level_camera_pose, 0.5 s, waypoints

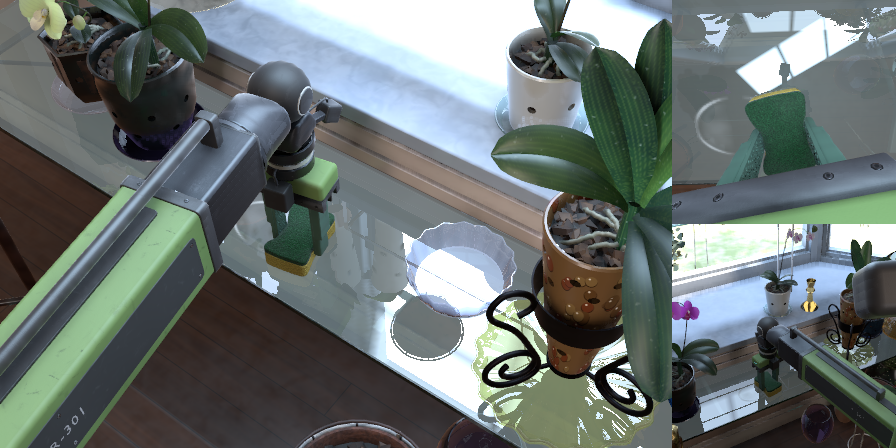R -109 915 767, 0 100 0, 90 1 -45, 51. Camera 938, -5 76 65, 100 7 0
R473729442500600500590501455051

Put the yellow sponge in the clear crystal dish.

R473725442500600500590500455049
